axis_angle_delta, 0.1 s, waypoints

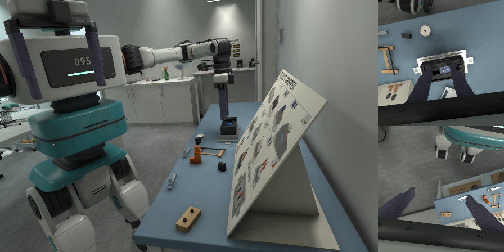R 300 -114 302, 0 0 -100, 0 100 0, 128. L 354 425 90, 1 0 -100, -38 92 0, 44. Base. Camera 811 -336 351, -62 72 -32, 78 62 -10

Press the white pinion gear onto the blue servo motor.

right position: 0.0 0.1 0.0
left position: -1.6 -1.3 0.6; rotation: -0.06 0.15 -0.99 3.4
base: 0.0 0.0 0.0
